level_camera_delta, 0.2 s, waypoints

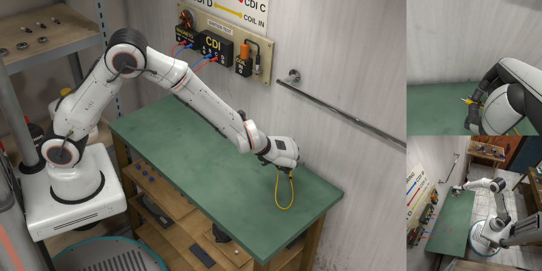R 232 977 1045, -2 93 36, 99 -4 16, 0, tips 25 52 155, 26 77 157, 9 64 90, -15 61 80, -32 60 73. Base. Camera 1049, -1 63 78, 100 2 0

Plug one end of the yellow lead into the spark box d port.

R483475517501506508500t504527484i506475483m500500500r500500500l501499500 B500500500
